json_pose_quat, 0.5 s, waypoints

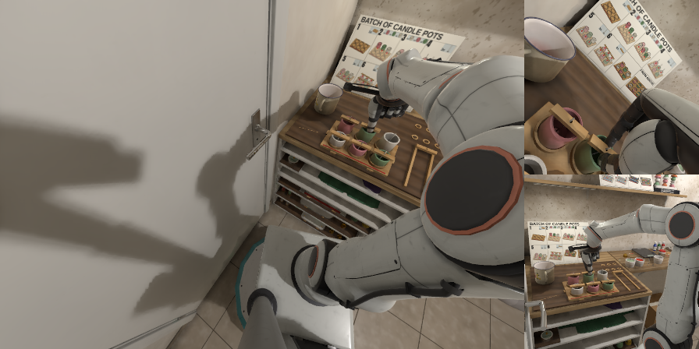R 594 -139 98, -3 -19 -98, 92 -39 4, 2, tips 22 50 177, 23 84 178, 9 63 92, -15 60 81, -31 59 74. Camera 7 170 578, 50 11 -86, 21 -98 0
{"arm": {"position": [0.594, -0.139, 0.098], "rotation": [0.070, 0.830, 0.549, -0.067], "gripper": 0.002, "thumb": [0.022, 0.050, 0.177], "index": [0.023, 0.084, 0.178], "middle": [0.009, 0.063, 0.092], "ring": [-0.015, 0.060, 0.081], "little": [-0.031, 0.059, 0.074]}}

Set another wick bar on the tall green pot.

{"arm": {"gripper": 0.008, "thumb": [0.022, 0.045, 0.177], "index": [0.022, 0.089, 0.179], "ring": [-0.015, 0.059, 0.081], "little": [-0.030, 0.058, 0.074]}}
